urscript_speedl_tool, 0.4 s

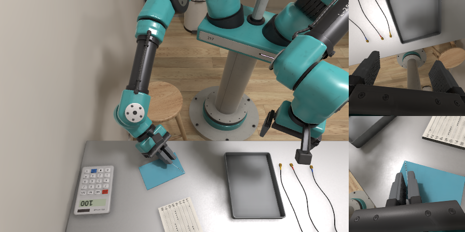R -10 677 282, 64 57 -51, -62 0 -78, 8. L 290 519 277, 0 100 0, -90 0 44, 94. Camera 712, 1 84 55, 100 -1 0

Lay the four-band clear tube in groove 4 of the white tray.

speedl(in_tool([-0.008, -0.001, 0.003, 0.03, 0.01, -0.01]), a=5) # right
rq_move(231) # right
speedl(in_tool([0.000, 0.000, 0.000, 0.00, 0.00, 0.00]), a=5) # left
rq_move(0) # left
